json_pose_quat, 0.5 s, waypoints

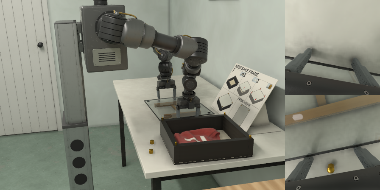R 474 10 18, 0 8 -100, 100 2 0, 96. L 468 387 17, 1 -8 -100, 100 2 0, 96. Base. Camera -74 -1455 639, 19 94 -29, 98 -21 -4
{"right": {"position": [0.474, 0.010, 0.018], "rotation": [0.030, -0.701, -0.712, -0.029], "gripper": 0.096}, "left": {"position": [0.468, 0.387, 0.017], "rotation": [0.031, 0.700, 0.712, -0.028], "gripper": 0.096}, "base": [0.000, 0.000, 0.000]}

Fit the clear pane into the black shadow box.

{"right": {"position": [0.472, 0.021, 0.031], "rotation": [0.037, -0.702, -0.711, -0.035]}, "left": {"position": [0.469, 0.378, 0.032], "rotation": [0.035, 0.701, 0.711, -0.037]}, "base": [0.000, 0.000, 0.001]}
